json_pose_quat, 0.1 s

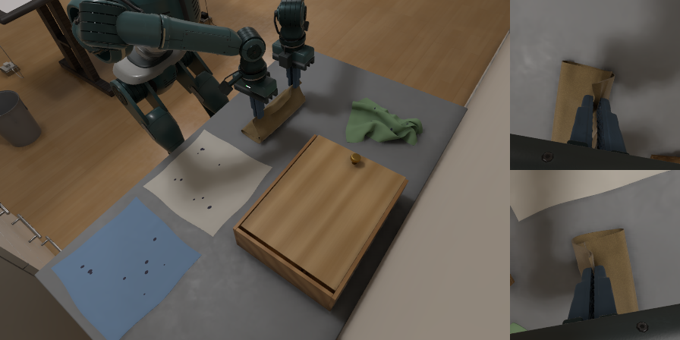R 486 -84 82, 6 0 -100, -100 3 -6, 2. L 492 77 81, 6 0 -100, 100 -2 6, 7. Base. Camera 933 -595 739, -41 43 -80, 78 62 -6
{"right": {"position": [0.486, -0.084, 0.082], "rotation": [0.023, -0.696, 0.718, -0.019], "gripper": 0.002}, "left": {"position": [0.492, 0.077, 0.081], "rotation": [0.022, 0.714, 0.699, 0.023], "gripper": 0.007}, "base": [0.000, 0.000, 0.000]}

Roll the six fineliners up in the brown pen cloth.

{"right": {"position": [0.476, -0.084, 0.075], "rotation": [0.036, -0.695, 0.717, -0.032], "gripper": 0.000}, "left": {"position": [0.482, 0.077, 0.074], "rotation": [0.033, 0.714, 0.699, 0.033], "gripper": 0.008}}
